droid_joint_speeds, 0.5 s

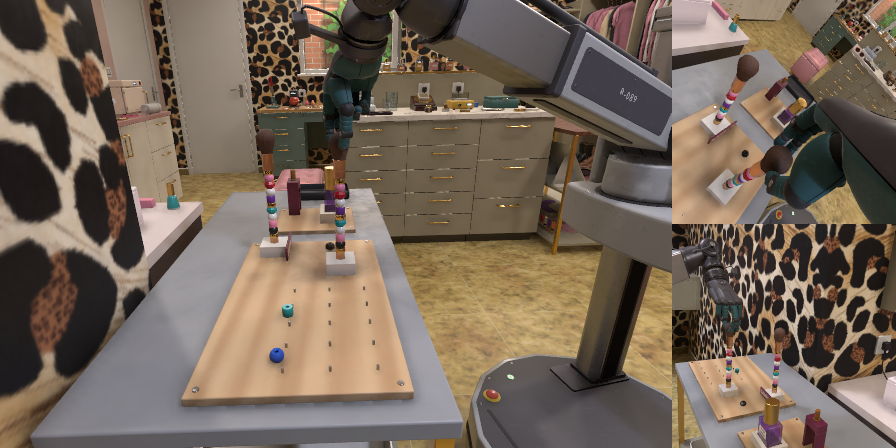R joints -10 109 165 -39 -110 86, 669 -1 226, 1 0 -100, 2 -100 0, 29, tips 15 26 122, 24 70 123, 6 69 123, -8 30 72, -16 31 62. Torso joints 525. Base. Camera 808 599 316, -20 -91 -35, -98 22 -2

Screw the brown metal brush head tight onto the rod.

[0.05, 0.06, -0.102, 0.17, 0.56, -0.87, 0.61, 0.000, -0.007, 0.000, 0.000, 0.007, 0.001, 0.000, 0.007, 0.001, 0.000, 0.000, 0.000, 0.000, 0.000, 0.000, 0.000, 0.000, 0.000, 0.000]
